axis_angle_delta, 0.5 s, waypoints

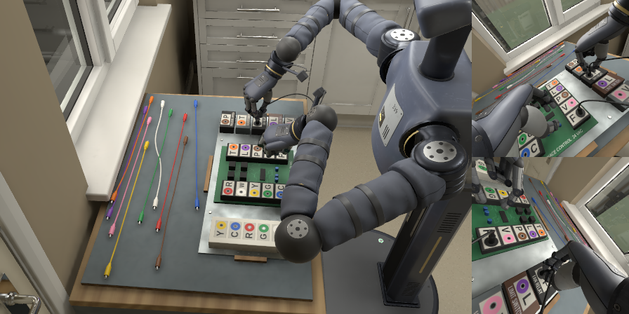R 453 -182 80, 0 1 -100, 83 56 0, 0, tips 14 37 124, 24 54 126, 6 46 124, -10 41 60, -22 40 54. L 391 -4 108, -5 -25 -97, -98 19 0, 22, tips 15 -28 125, 24 -66 125, 6 -66 125, -10 -40 66, -21 -40 59. Base. Camera 445 889 977, 5 -70 -71, -100 -8 1

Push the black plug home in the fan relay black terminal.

right position: -0.1 -0.1 0.5; rotation: -0.78 0.63 -0.05 0.2; gripper: 2.3; thumb: 0.1 -0.9 0.0; index: -0.1 1.2 -0.1; middle: 0.0 2.0 0.2; ring: 0.0 -0.1 0.5; little: 0.1 -0.2 0.4
left position: 0.0 0.0 0.0; gripper: 2.3; thumb: 0.0 0.0 -0.1; index: 0.0 0.0 0.0; middle: 0.0 0.0 0.0; ring: 0.0 0.1 0.0; little: 0.0 0.0 0.0
base: 0.0 0.0 0.0
